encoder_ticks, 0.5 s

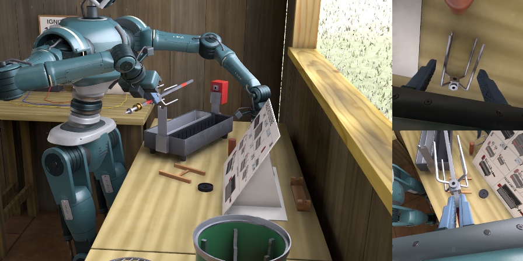R joints 74 80 -64 124 -56 66 -53, 363 -195 313, 7 71 -70, 100 0 9, 7. L joints 88 26 -124 58 -72 60 48, 578 248 47, 0 1 -100, -35 94 0, 76. Torso joints 495. Base. Camera 1052 -1533 705, -36 88 -31, 92 38 2
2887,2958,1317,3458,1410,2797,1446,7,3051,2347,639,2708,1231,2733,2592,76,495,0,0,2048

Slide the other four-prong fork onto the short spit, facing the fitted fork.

2886,2960,1318,3457,1415,2795,1442,0,3048,2347,639,2707,1230,2730,2591,36,495,0,0,2048
